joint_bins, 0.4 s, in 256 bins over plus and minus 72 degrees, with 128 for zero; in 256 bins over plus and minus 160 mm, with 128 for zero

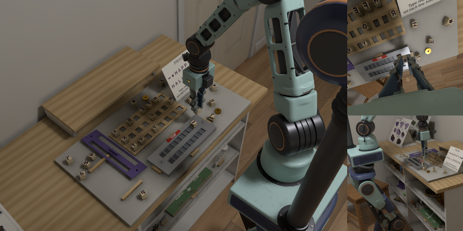R joints 31 27 19 124 -16 32 5, 411 -98 114, 0 0 -100, -9 -100 0, 15. Torso joints 392. Base. Camera -126 626 1095, 44 -49 -76, -76 -65 -2

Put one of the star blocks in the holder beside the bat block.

137 130 145 130 113 130 73 15 128 128 128 128
